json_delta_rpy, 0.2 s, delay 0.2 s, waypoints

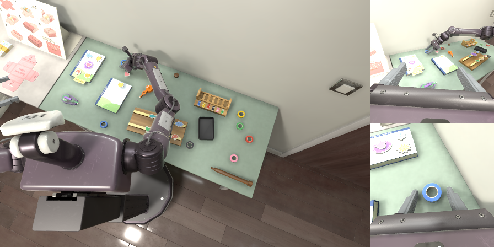R 706 23 16, 43 60 -67, 82 -58 0, 61. L 384 424 288, 55 -78 -29, -82 -58 2, 110. Base. Camera -56 -344 1151, 32 0 -95, 1 -100 1

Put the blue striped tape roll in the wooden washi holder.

{"right": {"position": {"x": -0.1, "y": 0.1, "z": 0.7}, "rotation": {"roll": 0.0, "pitch": -0.1, "yaw": 0.3}, "grip": 0.33}, "left": {"position": {"x": 0.5, "y": 0.6, "z": -0.5}, "rotation": {"roll": 0.1, "pitch": -0.1, "yaw": 0.0}}, "base": {"forward": -0.3, "left": -0.3, "turn_left": 0.0}}
